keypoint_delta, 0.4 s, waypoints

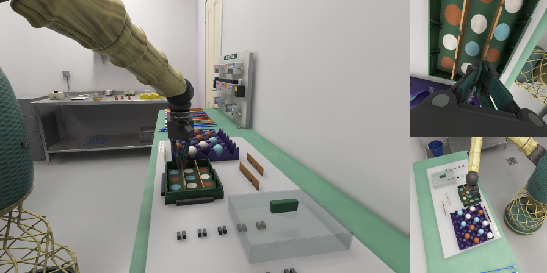R -79 293 659, 0 100 0, -99 0 -17, 2. Base. Camera 355, 0 30 95, 100 0 0

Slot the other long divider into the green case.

R500510499496500500505500501 B500500500
